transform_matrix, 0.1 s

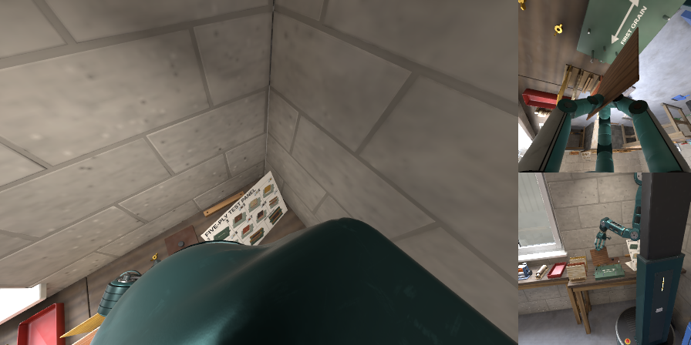R 313 296 238, -17 40 -90, -96 15 25, 0, tips 0 -10 152, 5 3 151, -5 3 151. Base. Camera 82 -47 968, 42 -36 -83, -66 -75 0
matrix: -0.235 -0.956 -0.174 0.313 -0.903 0.149 0.403 0.296 -0.359 0.252 -0.899 0.238; gripper: 0.000; thumb: 0.000 -0.010 0.152; index: 0.005 0.003 0.151; middle: -0.005 0.003 0.151
base: 0.000 0.000 0.000

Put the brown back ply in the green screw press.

matrix: -0.336 -0.844 -0.419 0.314 -0.906 0.168 0.388 0.251 -0.257 0.510 -0.821 0.212; gripper: 0.028; thumb: 0.000 0.016 0.136; index: -0.023 -0.013 0.127; middle: 0.022 -0.013 0.127
